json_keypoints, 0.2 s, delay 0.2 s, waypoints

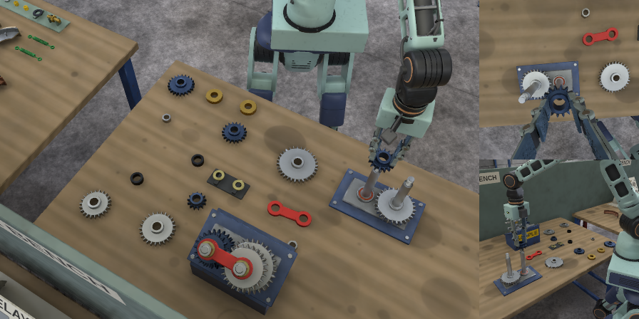R 520 157 224, 0 0 -100, -28 -96 0, 34. Base. Camera 1111 -132 1131, -52 -3 -85, -6 100 0
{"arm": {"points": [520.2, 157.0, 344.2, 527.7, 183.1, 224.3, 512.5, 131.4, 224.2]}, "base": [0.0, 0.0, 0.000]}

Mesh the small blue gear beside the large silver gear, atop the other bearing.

{"arm": {"points": [519.5, 155.5, 327.9, 525.5, 175.8, 208.0, 513.5, 135.4, 207.9]}, "base": [0.0, 0.1, 0.000]}
